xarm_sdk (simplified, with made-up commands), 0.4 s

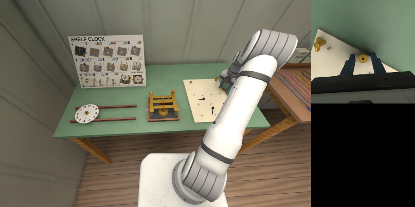R 593 -309 14, 0 0 -100, -78 -63 0, 38. Camera -2 150 625, 60 0 -80, 0 -100 0
arm.set_servo_cartesian([593.1, -309.3, 14.2, 180.0, -0.1, -51.1])
arm.set_gripper_position(296)

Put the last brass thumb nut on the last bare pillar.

arm.set_servo_cartesian([592.3, -309.5, 14.5, 180.0, -0.1, -50.6])
arm.set_gripper_position(2)
